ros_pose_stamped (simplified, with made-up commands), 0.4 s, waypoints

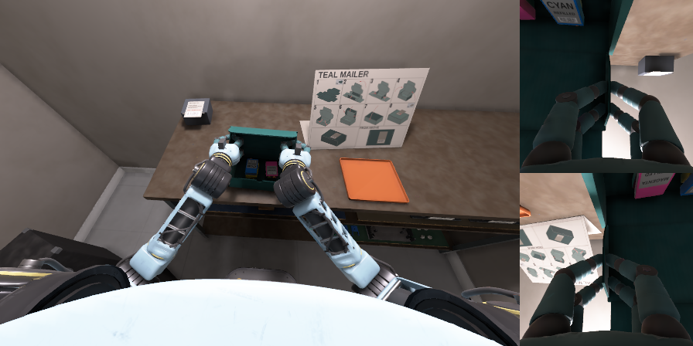R 504 -84 957, 90 -12 -42, 14 99 2, 0, tips 19 -8 130, 19 5 130, -19 7 129, -19 -6 131. L 519 123 955, 91 -1 -42, 0 100 -3, 0, tips 18 9 130, 19 -4 130, -19 -6 130, -19 7 131. Base. Head 4 56. Camera 123 5 1378, 55 3 -83, 6 -100 0
right_pose: {position: {x: 0.5045, y: -0.0839, z: 0.9567}, orientation: {x: 0.063, y: 0.841, z: -0.030, w: 0.536}}
right_gripper: {position: 0.0000}
right_thumb: {thumb_x: 0.0185, thumb_y: -0.0083, thumb_z: 0.1304}
right_index: {index_x: 0.0186, index_y: 0.0049, index_z: 0.1298}
right_middle: {middle_x: -0.0186, middle_y: 0.0071, middle_z: 0.1294}
right_ring: {ring_x: -0.0186, ring_y: -0.0056, ring_z: 0.1309}
left_pose: {position: {x: 0.5191, y: 0.1233, z: 0.9550}, orientation: {x: -0.010, y: 0.841, z: -0.011, w: 0.540}}
left_gripper: {position: 0.0000}
left_thumb: {thumb_x: 0.0185, thumb_y: 0.0089, thumb_z: 0.1297}
left_index: {index_x: 0.0186, index_y: -0.0041, index_z: 0.1296}
left_middle: {middle_x: -0.0186, middle_y: -0.0063, middle_z: 0.1302}
left_ring: {ring_x: -0.0186, ring_y: 0.0066, ring_z: 0.1308}
base: {forward: 0.0000, left: 0.0000, turn_left: 0.000}
head: {pan: 0.062, tilt: 0.982}

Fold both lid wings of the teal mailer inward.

right_pose: {position: {x: 0.4771, y: -0.0800, z: 0.9257}, orientation: {x: 0.071, y: 0.723, z: -0.031, w: 0.687}}
right_thumb: {thumb_x: 0.0187, thumb_y: 0.0061, thumb_z: 0.1238}
right_index: {index_x: 0.0186, index_y: -0.0167, index_z: 0.1169}
right_middle: {middle_x: -0.0186, middle_y: -0.0209, middle_z: 0.1104}
right_ring: {ring_x: -0.0186, ring_y: 0.0225, ring_z: 0.1129}
left_pose: {position: {x: 0.4914, y: 0.1227, z: 0.9254}, orientation: {x: -0.025, y: 0.725, z: -0.019, w: 0.688}}
left_thumb: {thumb_x: 0.0185, thumb_y: -0.0069, thumb_z: 0.1219}
left_index: {index_x: 0.0186, index_y: 0.0195, index_z: 0.1141}
left_middle: {middle_x: -0.0186, middle_y: 0.0193, middle_z: 0.1138}
left_ring: {ring_x: -0.0186, ring_y: -0.0209, ring_z: 0.1130}
base: {forward: -0.0001, left: -0.0001, turn_left: 0.000}
